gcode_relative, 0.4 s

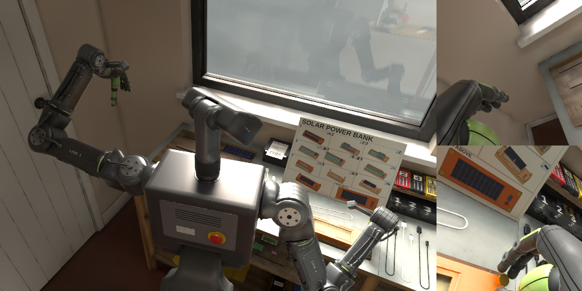R 281 -547 50, 3 -1 -100, 90 -43 3, 16, tips 15 31 124, 24 62 126, 7 62 125, -10 40 66, -21 40 59. L 401 446 395, 0 0 -100, -100 0 0, 96, tips 15 12 123, 21 -106 124, 4 -106 125, -13 -107 122, -28 -104 102. Base. Camera -556 -154 1006, 77 17 -62, 24 -97 3

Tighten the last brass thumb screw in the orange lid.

T1 G91 G1 X-1.0 Y0.0 Z-1.4 A0.0 B-0.1 C-1.4 S0.0
T1 M100 (thumb) 0.0 2.1 0.0
T1 M100 (index) -0.6 -0.9 0.1
T1 M100 (middle) 0.0 -3.1 0.2
